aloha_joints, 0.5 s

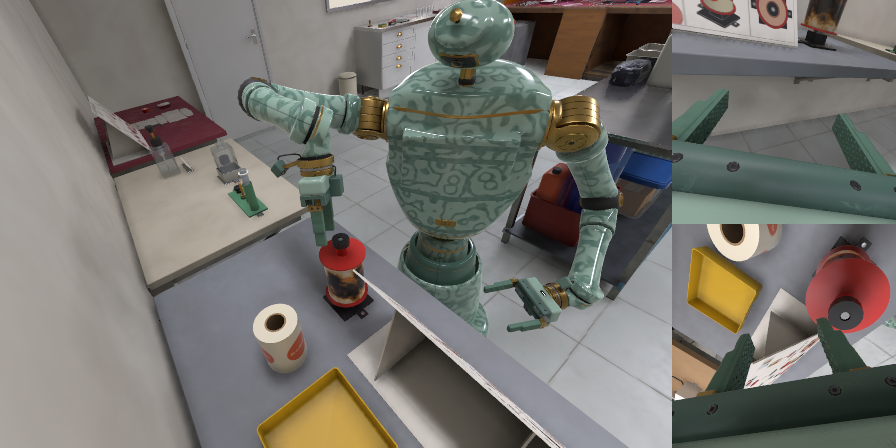R joints 137 54 -110 114 -104 90 110, 507 -226 1052, 28 12 -95, -94 -18 -30, 66. L joints -14 33 -9 103 142 -58 84, 355 162 742, 44 -90 -7, -90 -44 0, 110. Torso joints 247. Base. Camera 938 -3 1457, -71 -32 -63, -34 94 -10
[-0.239, 0.575, -0.162, 1.800, 2.482, -1.004, 1.472, 1.00, 2.399, 0.935, -1.923, 1.988, -1.820, 1.572, 1.922, 0.60, 0.247, 0.000, 0.000, 0.000]

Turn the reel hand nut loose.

[-0.238, 0.574, -0.163, 1.796, 2.483, -1.006, 1.471, 1.00, 2.381, 0.868, -1.910, 1.985, -1.775, 1.806, 2.646, 0.60, 0.248, 0.000, 0.000, 0.000]
